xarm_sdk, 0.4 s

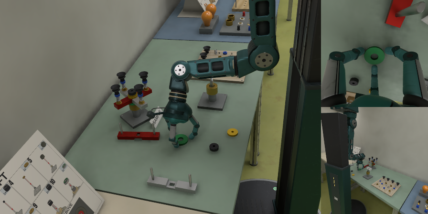R 322 51 15, 0 0 -100, -33 -94 0, 58, tips 0 -37 152, 33 19 152, -33 19 152. Base. Camera 209 1030 877, 14 -80 -59, -99 -8 -12
arm.set_servo_cartesian([322.4, 50.7, 15.4, -179.7, -0.1, -19.3])
arm.set_gripper_position(336)
arm.move_thumb(0.0, -36.7, 152.3)
arm.move_index(32.6, 18.8, 152.4)
arm.move_middle(-33.2, 19.1, 152.4)
base.move(0.0, 0.0, 0.0)

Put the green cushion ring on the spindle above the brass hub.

arm.set_servo_cartesian([322.2, 50.6, 11.3, -179.8, -0.2, -19.4])
arm.set_gripper_position(214)
arm.move_thumb(0.0, -28.7, 152.3)
arm.move_index(27.3, 16.1, 152.4)
arm.move_middle(-29.1, 17.1, 152.4)
